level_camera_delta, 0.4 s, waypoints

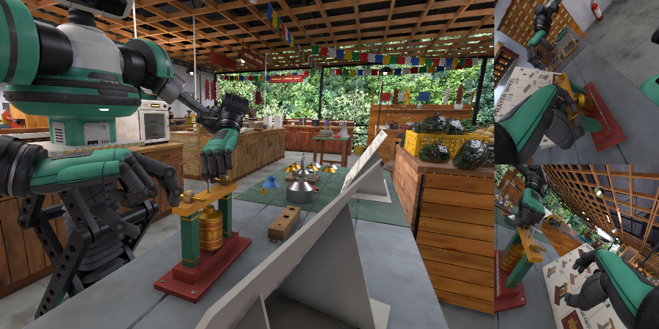R -133 137 342, 53 81 25, 73 -59 34, 50, tips 15 14 124, 23 79 125, 6 79 125, -10 40 66, -21 39 59. L -72 169 611, 9 99 -6, 40 2 92, 1, tips 18 -34 107, 19 -56 108, 6 -45 63, -10 -43 56, -22 -42 51. Base. Camera 336, 0 19 98, 100 -1 0

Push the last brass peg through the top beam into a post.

R500500500500500500499t500500500i501500500m500500500r500500500l500501499 L514499493500500500499t501495498i501506497m500501501r500501500l500500500 B500500500
